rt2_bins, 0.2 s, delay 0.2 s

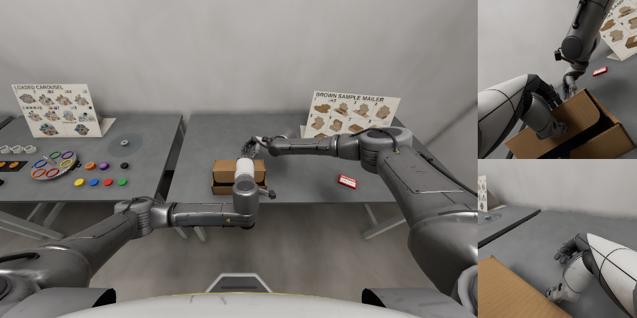R 719 -41 59, -23 58 -78, 96 27 -8, 62, tips 12 12 134, 25 90 135, 7 89 135, -12 90 132. L 550 -35 140, 43 1 -90, -90 -1 -43, 37, tips 14 -22 134, 25 -75 135, 6 -76 135, -12 -73 131. Base. Head 0 50. Camera 134 -1 722, 64 0 -77, 0 -100 0

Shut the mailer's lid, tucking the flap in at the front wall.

0 128 128 128 128 128 128 90 128 128 128 128 128 128 128 128 128 128 128 128 119 127 118 127 124 128 166 128 129 128 128 127 128 128 128 128 128 128 128 128 128 128 128 128
